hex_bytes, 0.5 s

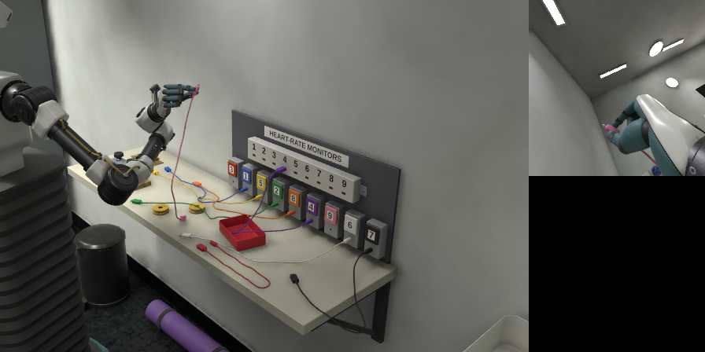R -216 476 1710, 97 -20 -16, -26 -68 -68, 0, tips 17 36 124, 16 56 125, 7 45 62, -10 43 56, -22 42 50. Base. Camera 1829, 0 41 91, 100 -1 0

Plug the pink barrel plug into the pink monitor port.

7FF8067FC800800800FF67F17F880580080080080080080080080080080080080075F363897
